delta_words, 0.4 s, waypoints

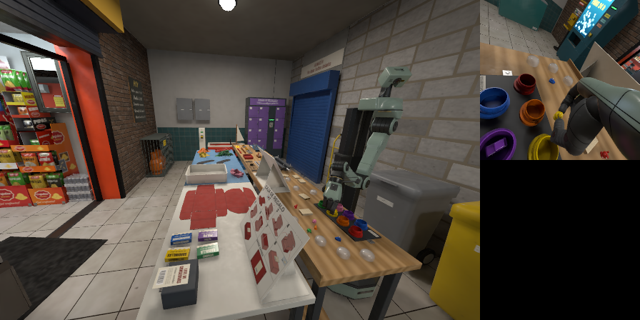R 517 515 761, 0 100 -1, -63 -1 -77, 5, tips 22 38 128, 24 70 131, 8 53 78, -14 51 70. Base. Camera 565, 1 28 96, 100 -2 0

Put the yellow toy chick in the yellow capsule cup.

R right 26 down 2 away 44 cw 14 close 5t500504499i500497499m500500500r500500500 B500500500
